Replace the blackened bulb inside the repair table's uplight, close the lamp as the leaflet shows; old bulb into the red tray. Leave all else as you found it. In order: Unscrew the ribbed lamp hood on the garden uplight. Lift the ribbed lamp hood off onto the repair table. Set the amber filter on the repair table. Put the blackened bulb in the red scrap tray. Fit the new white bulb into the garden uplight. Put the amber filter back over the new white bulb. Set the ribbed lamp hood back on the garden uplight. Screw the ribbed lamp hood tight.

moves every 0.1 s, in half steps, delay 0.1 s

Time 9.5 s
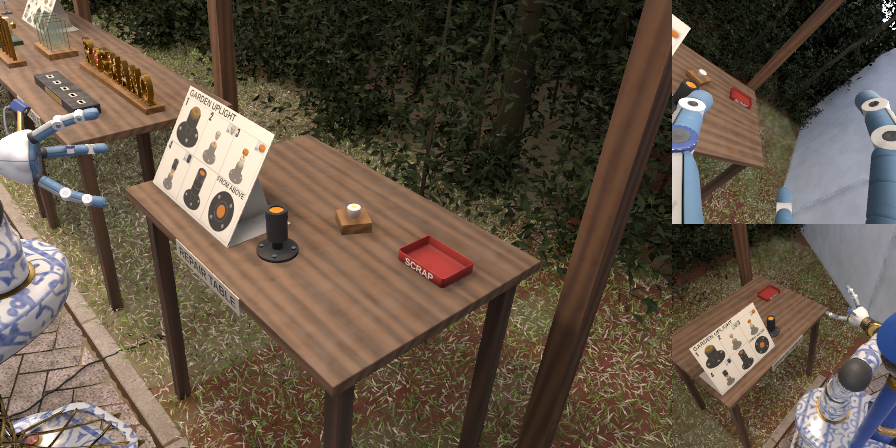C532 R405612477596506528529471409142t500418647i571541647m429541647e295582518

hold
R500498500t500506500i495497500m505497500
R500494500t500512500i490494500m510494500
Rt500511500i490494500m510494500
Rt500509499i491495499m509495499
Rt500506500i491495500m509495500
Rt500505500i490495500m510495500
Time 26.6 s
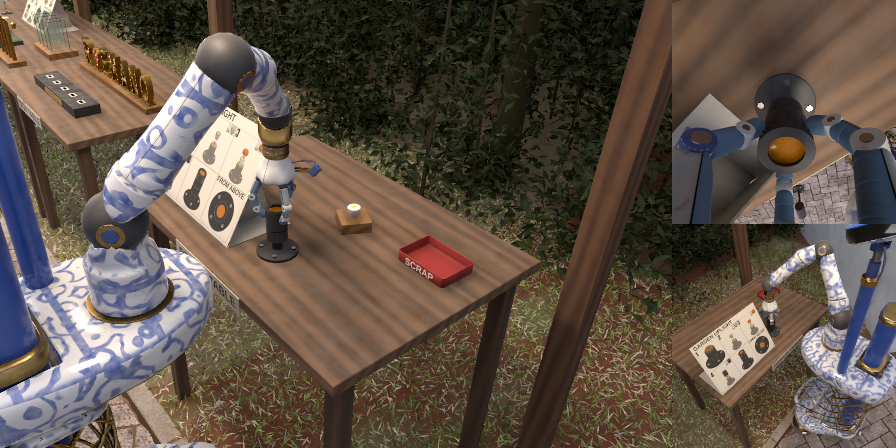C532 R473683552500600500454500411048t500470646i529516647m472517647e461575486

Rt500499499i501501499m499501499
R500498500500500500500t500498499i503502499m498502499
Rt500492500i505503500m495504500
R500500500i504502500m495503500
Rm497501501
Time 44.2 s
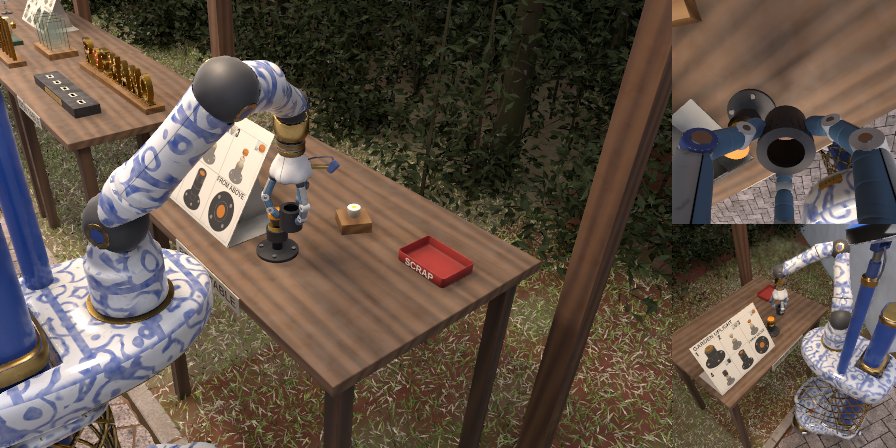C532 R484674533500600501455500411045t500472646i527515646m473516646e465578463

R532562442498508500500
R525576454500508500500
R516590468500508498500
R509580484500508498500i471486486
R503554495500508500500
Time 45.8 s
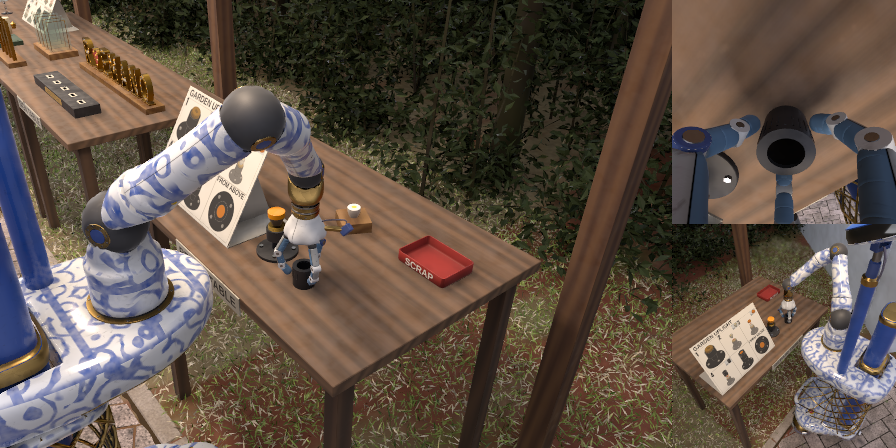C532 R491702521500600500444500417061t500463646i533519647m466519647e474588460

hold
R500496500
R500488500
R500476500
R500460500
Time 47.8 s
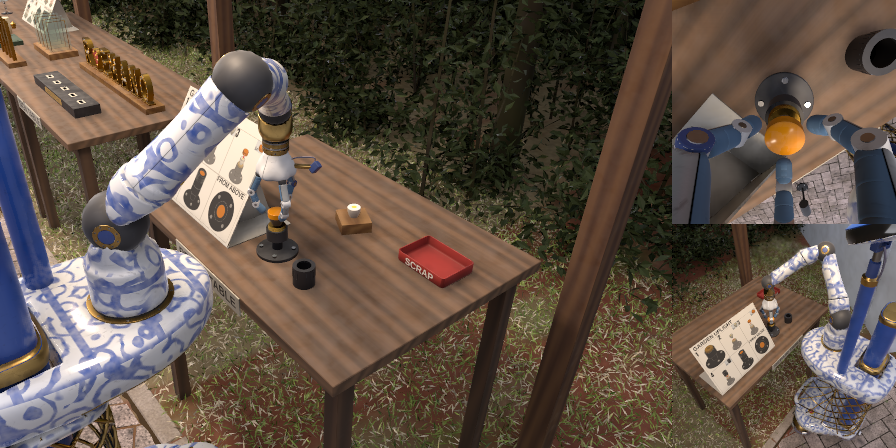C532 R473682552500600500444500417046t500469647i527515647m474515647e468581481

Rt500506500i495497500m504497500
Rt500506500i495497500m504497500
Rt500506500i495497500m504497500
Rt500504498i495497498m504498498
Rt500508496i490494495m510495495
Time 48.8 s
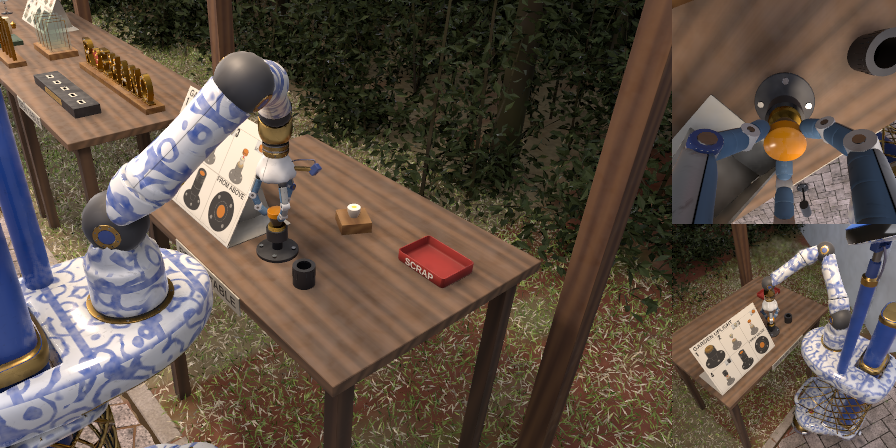C532 R473681552500600500444500417036t500476646i522513646m477514646e468581480

R506476499
R516480499
R531488499
R547498500
R562506501
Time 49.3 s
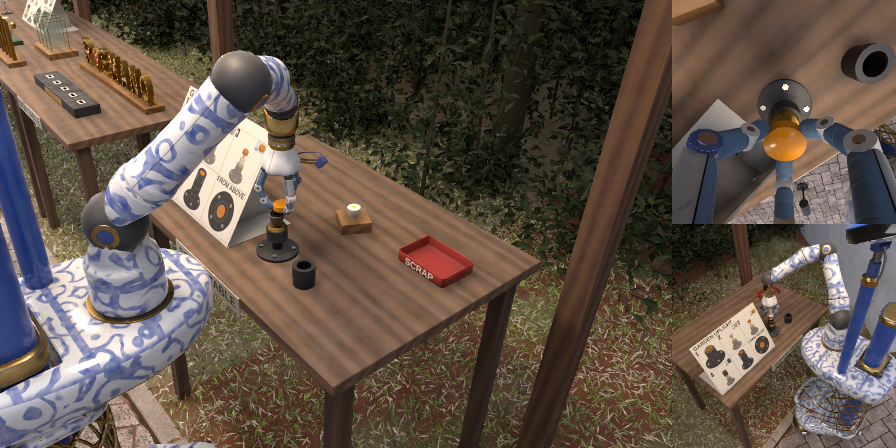C532 R479677552500600500444500417036t500475646i522513646m477514646e469581479

R573514498
R580524499
R580534499
R576548500
R569560499
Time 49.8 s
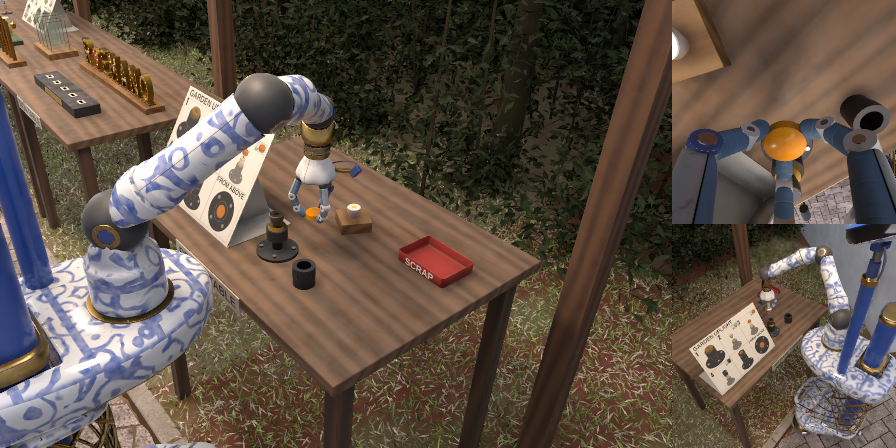C532 R498683552499600500444499417036t500475646i522513646m477514646e476589479

R557572500e537558510
R541586501
R525584501
R508560500
R500534500
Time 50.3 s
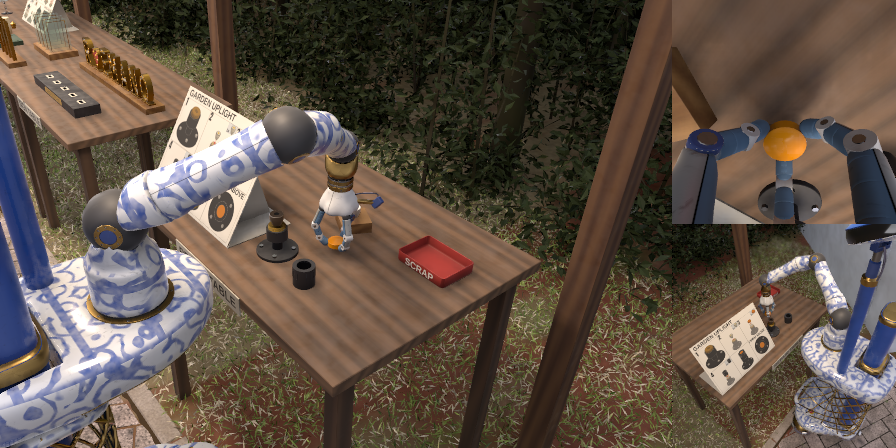C532 R510703552499600499444499417036t500475646i522513646m477514646e485604483

R498518498
R500510500t500506498i492496497m508496497
R500506500t500501500i499500500m501500500
R500506500t500499500i501500500m499500500
Rt500498500i502501500m499500500
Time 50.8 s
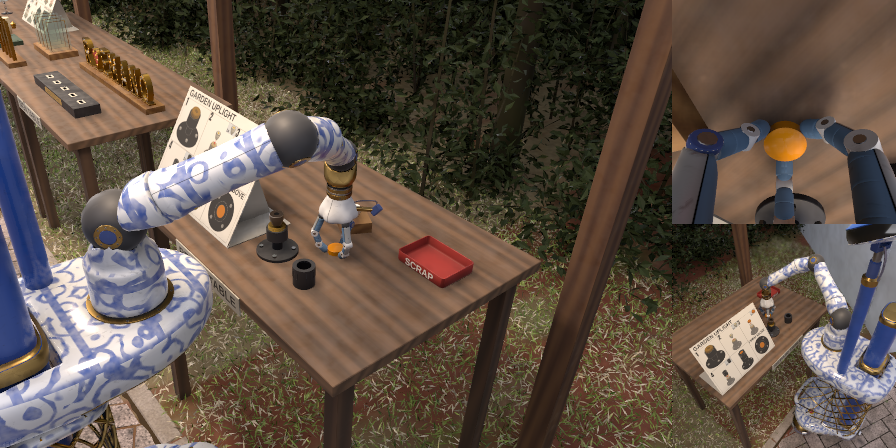C532 R509707552500600500444500417037t500476646i523514646m476514646e486606484

Rt500497500i502501500m498501500
Rt500496500i503501500m498501500
Rt500489501i508504501m492504501
Rt500487501i510505501m490505501
Rt500486501i511506501m489506501
Rt500489500i510505501m490505500
Rt500493500i508505501m492504500
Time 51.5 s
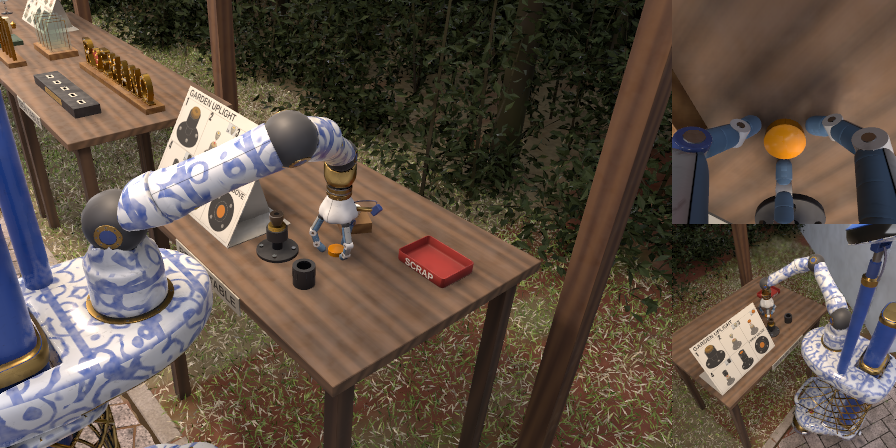C532 R509707552500600500444500417054t500464646i529517646m469518646e486606484

R500500500t500498501i504502502m498501501
R500492500t500508499i492496499m510494498
R500480500t500523494i474485490m528484490
R498466500t500527491i468482485m533481486
R490438500t500531486i465480477m535480478
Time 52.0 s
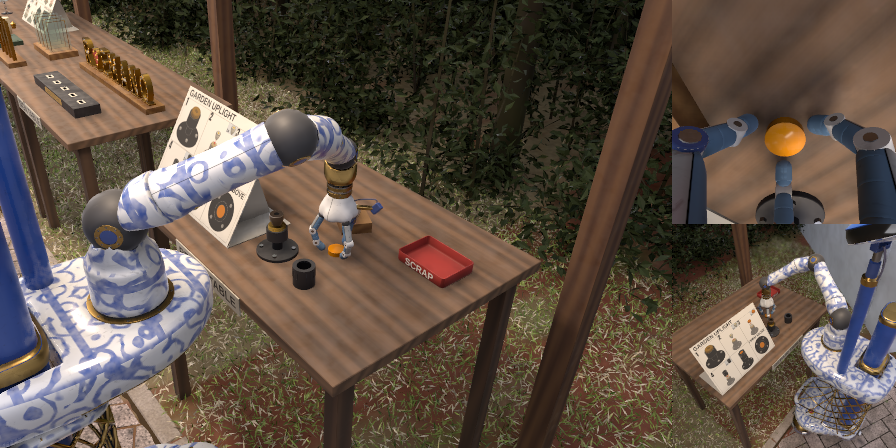C532 R509705552500600500444500417045t500467645i525514645m474515644e486605484

R480416500t500491505i514508507m487508507
R459412501
R443424500i521514512m480514511
R431440501e468454484
R422452500
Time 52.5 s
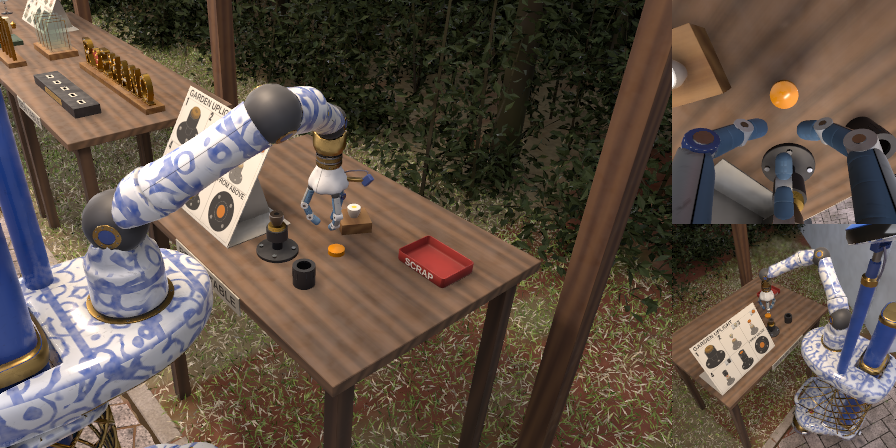C532 R501686552501600500444501417039t500471646i523513645m476513645e478592480

R420466499
R418476501
R427488502
R437496501
R453504500
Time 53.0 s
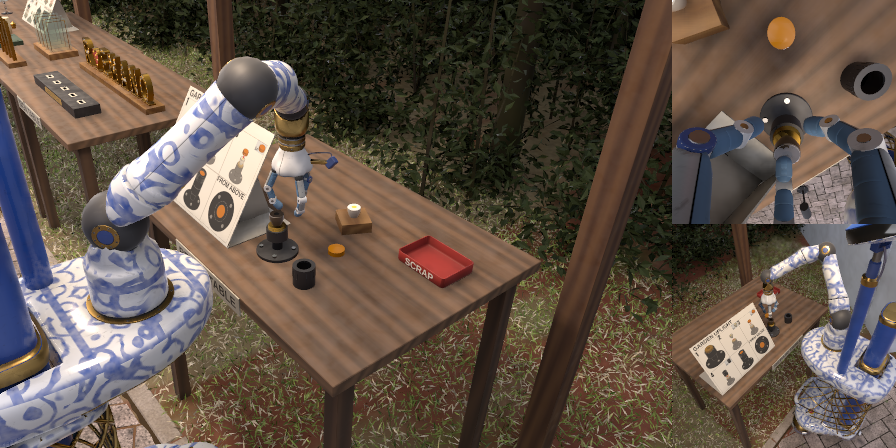C532 R481678552501600500444501417046t500469647i526515647m473515646e469582479

R467512501
R484526501
R494534499t500503500i497498500m502499500
R500530500t500505500i495497500m504498500
R502520500t500505500
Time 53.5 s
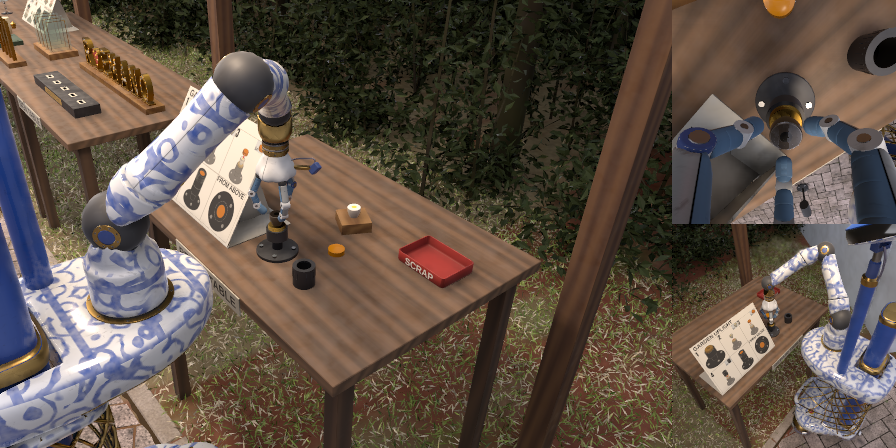C532 R473682552500600500444500417045t500470647i526515647m473515646e469581481

Rt500505500i495497500m504498500
Rt500505500i495497500m504498500
Rt500505500i499500500m504498500
Rt500505500m504498500
Rt500501500i497498499m501499500
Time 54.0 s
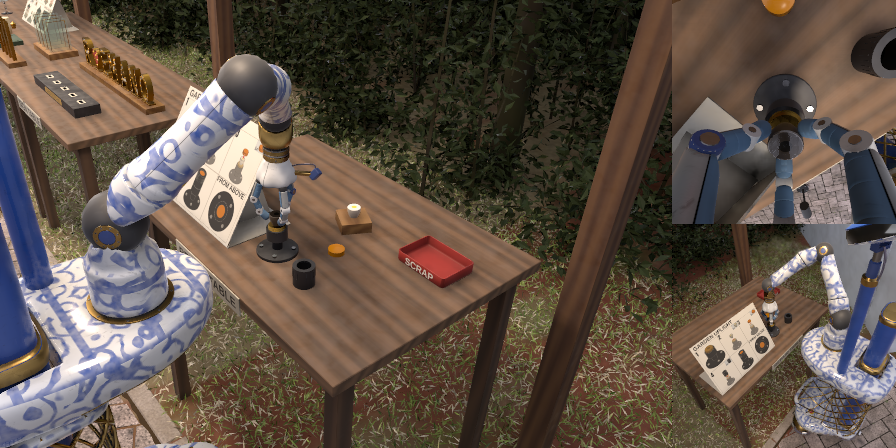C532 R473685552500600500444500417032t500477647i521512647m478513647e470582482

Rt500513494i479488490m517490491
Rt500523487i467481479m530483481
Rt500525485i466481476m532482478
Rt500524486
R498500500t500524486i467481476m532482478
Rt500525486i466481475m533481477
R498496500t500527484i464479472m535480474
R500494500t500530481i461478467m538479469
R500490500t500532479i459477464m540477466
R498484500
R498480500
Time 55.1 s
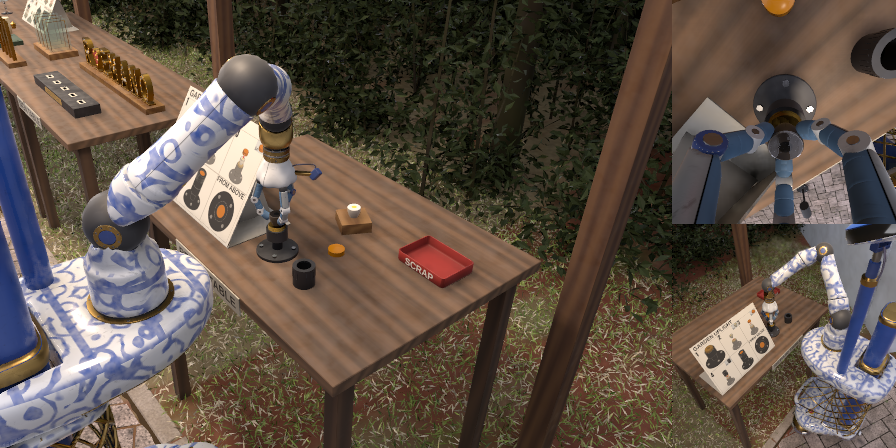C532 R473684552500600500444500417027t500481645i519511646m480512646e469582481

R500482500
R502474500
R502466500
R500468500
R500474500
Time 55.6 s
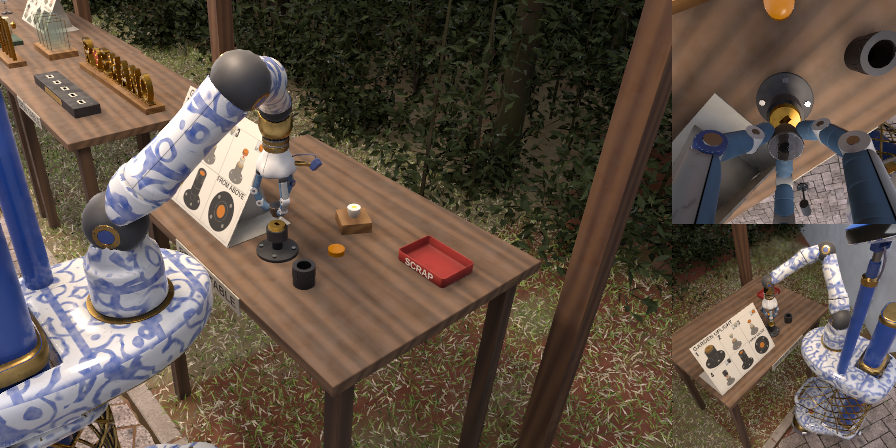C532 R473678552500600500444500417027t500481645i519511646m480512646e467580480

R500484500
hold
R500500500
hold
R504500499t500529482i461478468m538479469
R528496496503502497500t500526484i464480472m535480473
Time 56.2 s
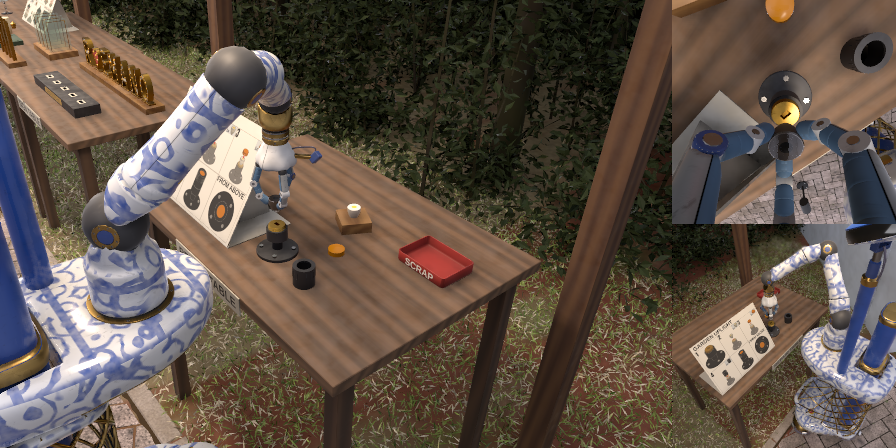C532 R473675552500600500444500417027t500481645i519511646m480512646e466579479

R554494492509504494500t500524487i466481476m533482477
R577494489512506489500t500522488i468482478m531483479
R594496488514506487500t500521488i469483479m530484480
R601500486517508484500t500520489i470484480m529484481
R603504484519510482500t500520490i470485481m528485482
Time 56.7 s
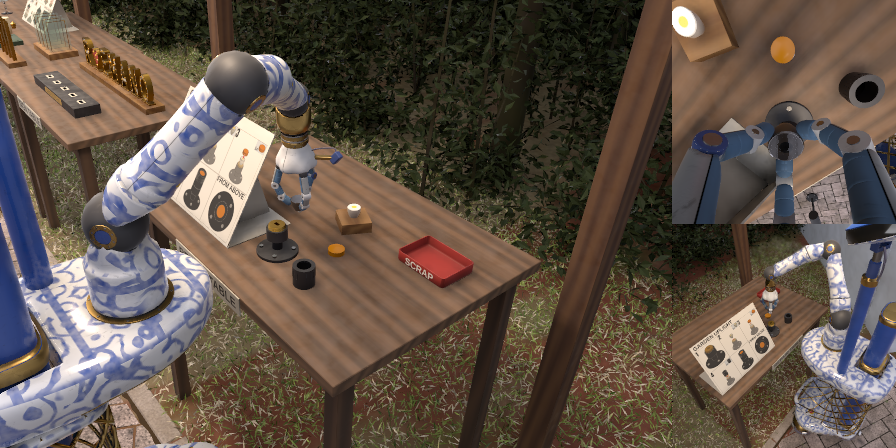C532 R489674551507599508442510419028t500481645i519511646m480512646e467579473

R601508486519510482500i471485482m528485483
R602510488519508482500t500519490
R601516486520510481500m527486483e519520473
R601520484520510481500
R599524487520510481500t500519491i472486483
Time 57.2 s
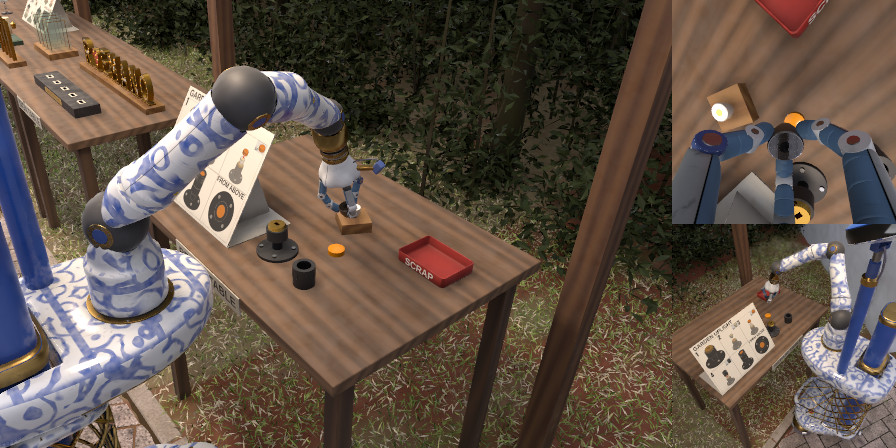C532 R517676547523595523438532428028t500480646i519511647m480512646e471583466

R598526489520510479500
R597528487520510479500
R596532487520510481500
R596536487519508482500
R596538487519508482500
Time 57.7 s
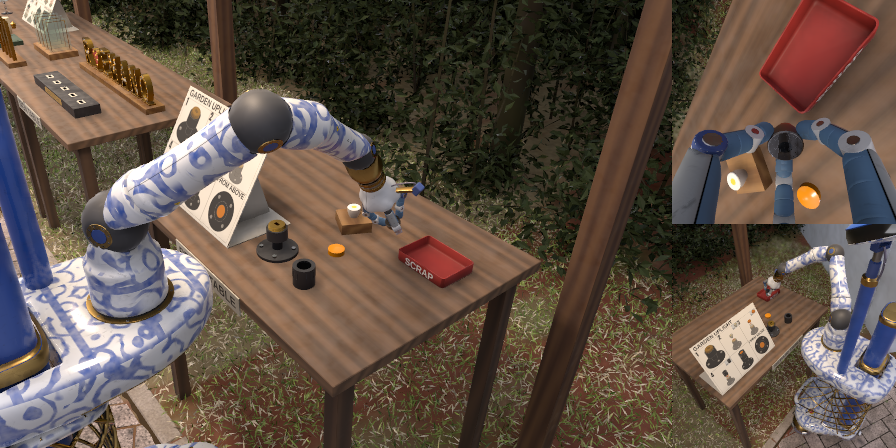C532 R544683544540584536440554441028t500480646i519511647m480512646e477591463

R592538488517508484500
R584536490515508486500e530546516
R568528493512506489500e522536516
R546520496508504492500e516526515
R524508499e506512511
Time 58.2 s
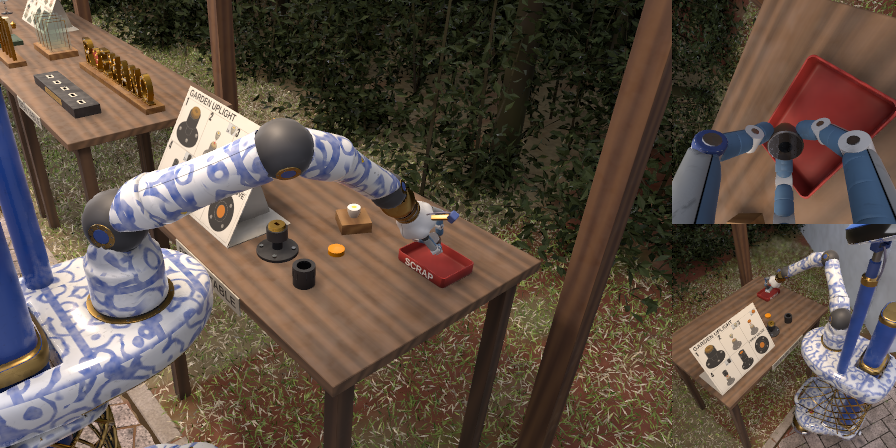C532 R568692541553572544444569454028t500480646i519511647m480512646e486604466

Re501502506
R502498500500500498500e499498504
Re499496504
hold
hold
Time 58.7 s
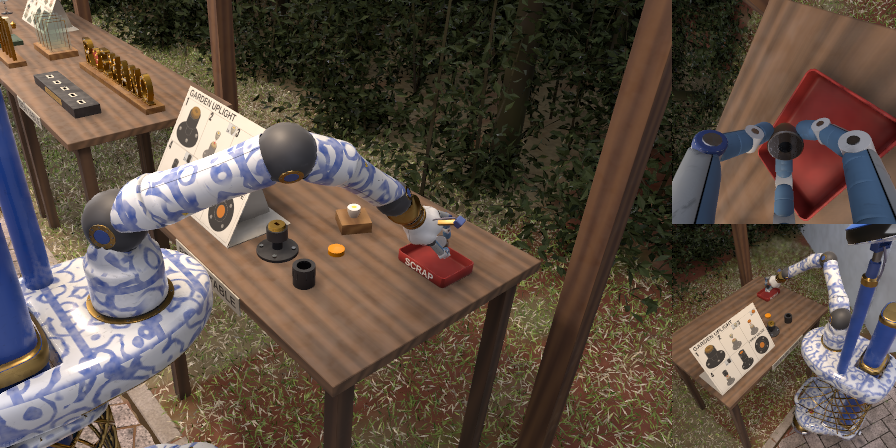C532 R570693541555571545445571455028t500480646i519511647m480512646e486604467

R503512505
R506526511
R504534509
R500534502
R500528500
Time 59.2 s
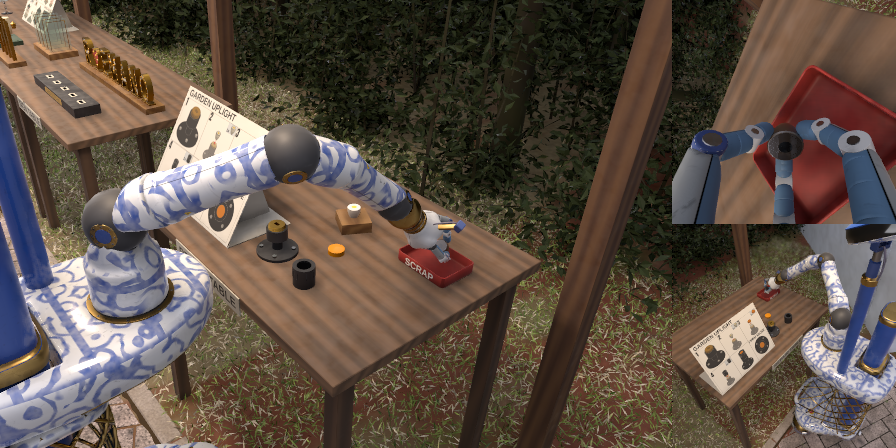C532 R571698542554571545445571455028t500480646i519511647m480512646e487607470

R500520500t500514494i478490489m521490489
R500514500t500505498i492496497m508496497
R500510498t500499500i501500500m499500500
Rt500499500i501501500m499501500
R502508500t500499500i501501500m499501500
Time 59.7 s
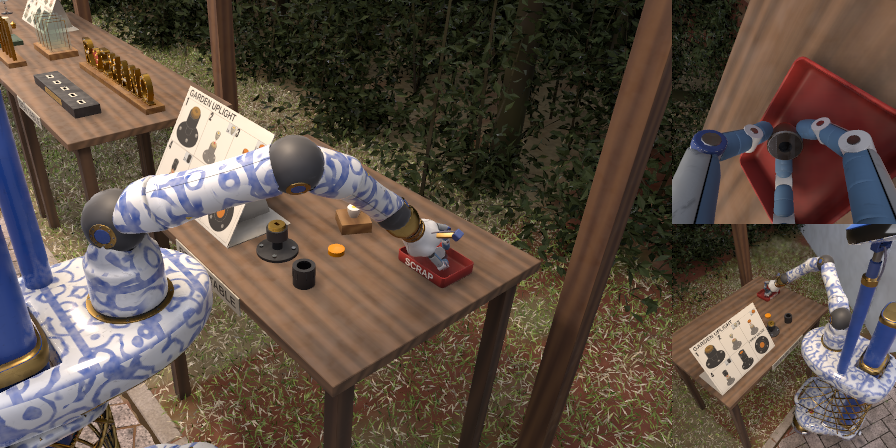C532 R571703542555571545446571455031t500478646i521511647m478512646e489611469

Rt500499500i501502500m499501500
Rt500494500i505503500m496503500
Rt500492500i506504500m493504500
Ri507504500m493504500
Ri506504500m493504500
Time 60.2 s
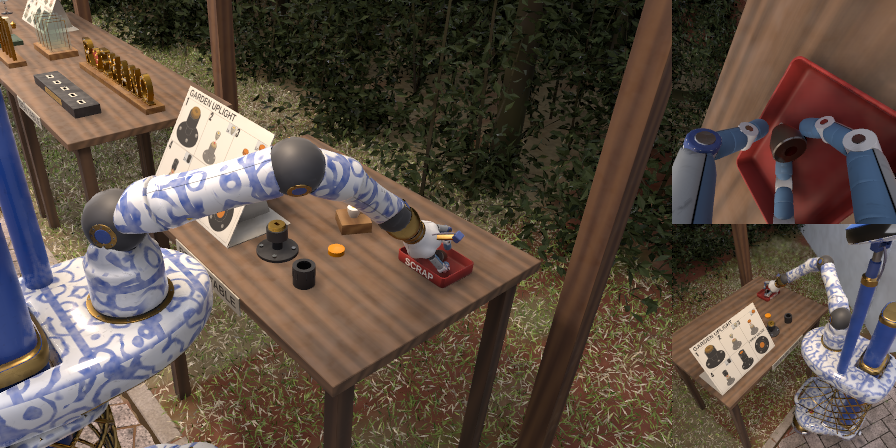C532 R571703542555571545445571455040t500472646i524513647m475514646e489612469

Ri505504500
Rm496504501
hold
hold
hold
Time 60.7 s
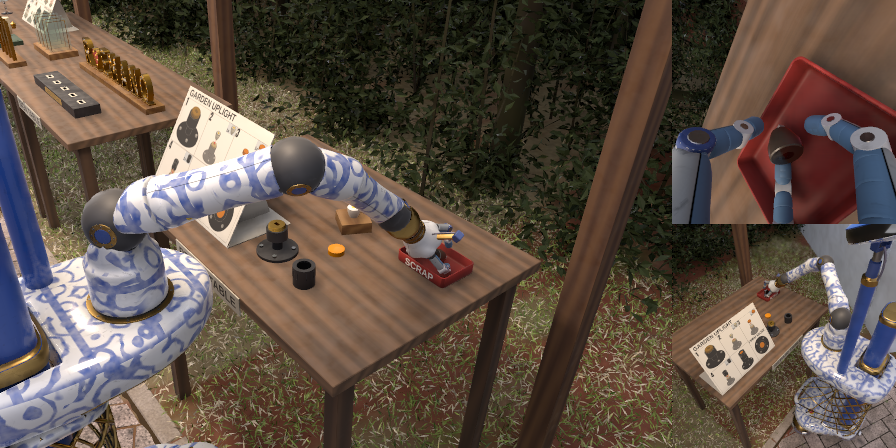C532 R571703542555571545445571455049t500469646i528515646m471516646e489611469

Ri501503501
Rm499504501
Ri500503501
Rm499504502
Ri500503501
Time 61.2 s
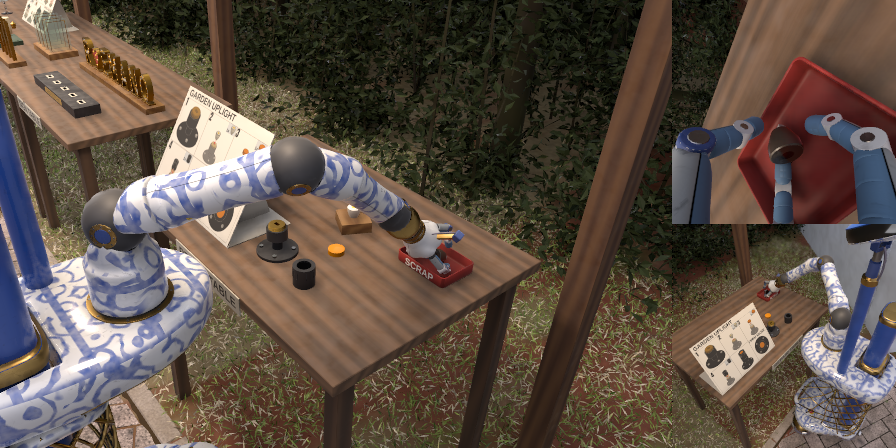C532 R571703542555571545445571455049t500469646i528515646m471516646e489611469

Rm500504502
R498502500t500496500i503505501m496506501
R495496497m495506501
R490486492i504506501m494507501
R487464488m495506500
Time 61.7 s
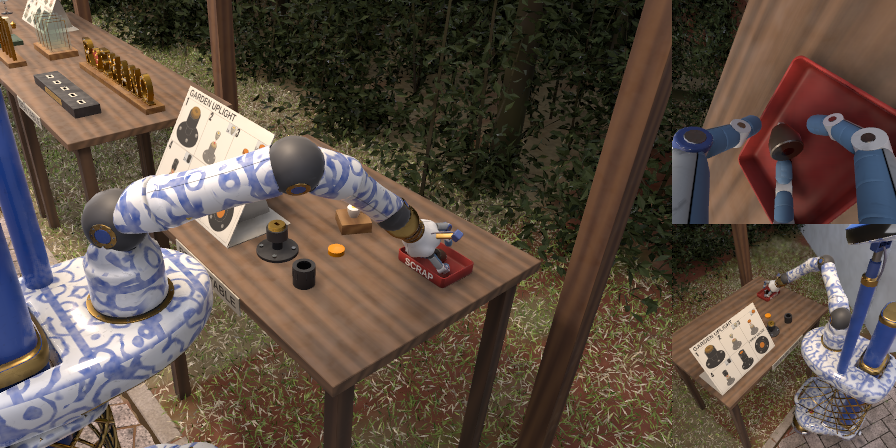C532 R570702542555571545445571455055t500466646i530518647m469519647e489611468

R483442489502502502500i501500499m500500499
R473426508508508507500i499497499m503496499e468436505
R463418528513512512500e468446495
R451424546518514517500m503497500
R439436558521514520500i499499500
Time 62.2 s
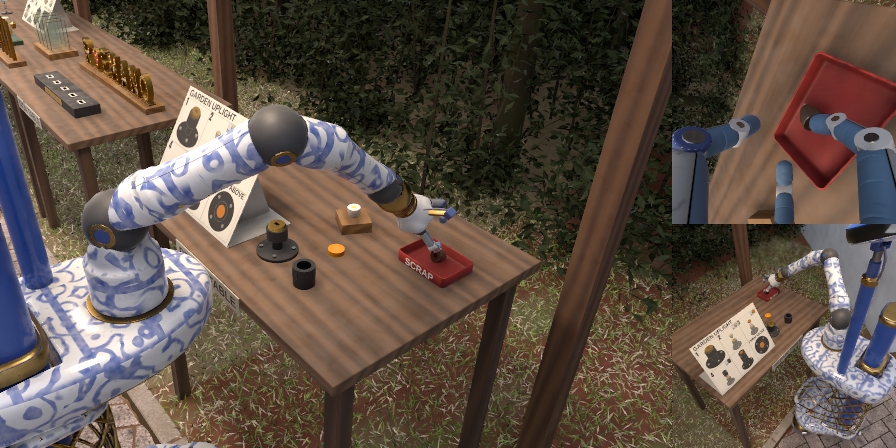C532 R563685544554571546439570464056t500465646i531519647m468519647e482598468

R431452568521512522500
R429468569519512522500
R438482563509512525500
R450492552496510529500
R460498543489508533500
